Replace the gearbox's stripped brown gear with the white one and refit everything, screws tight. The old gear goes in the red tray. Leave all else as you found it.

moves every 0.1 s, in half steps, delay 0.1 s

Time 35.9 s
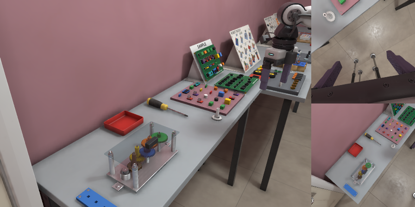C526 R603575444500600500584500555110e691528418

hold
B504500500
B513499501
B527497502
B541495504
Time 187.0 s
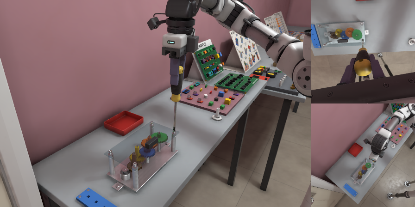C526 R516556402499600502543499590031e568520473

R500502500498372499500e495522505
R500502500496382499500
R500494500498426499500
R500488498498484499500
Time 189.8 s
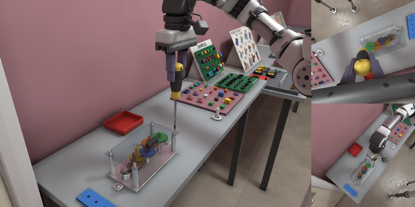C526 R515554402501600499424500435031e573512471

R500498500
hold
hold
R500504500
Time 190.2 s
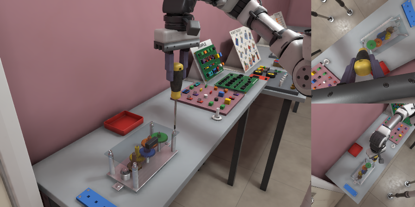C526 R516554402501600499415500447031e573512472

R498508500
R498512500
R500510500500492500500
R500506500500452500500
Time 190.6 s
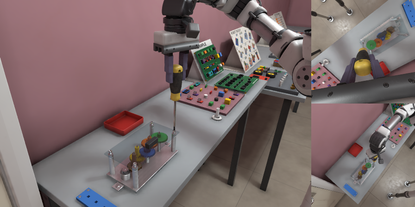C526 R515556402501600499415500447031e573512472

R500504498500406500500
R500502498500378500500
R500502498498372500500e478534502
R500502498498372500500e494508500
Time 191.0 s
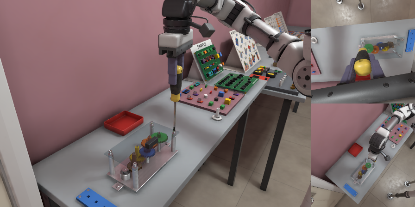C526 R515556402501600500463500407031e569518472

R500502498498372500500e496504499
R500502498500372500500e498500499
R500502498500372500500e496506499
R500502498498374500500e498504500
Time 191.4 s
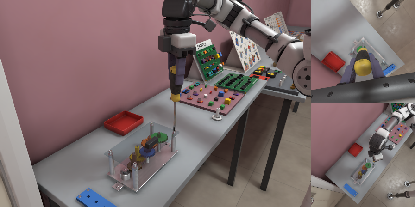C526 R515556402502600501548500412031e567520472

R500502498498374500500e504496501
R500504498498372500500e500502502
R501504498498372500500e503504503
R501502498498372500500e507496502
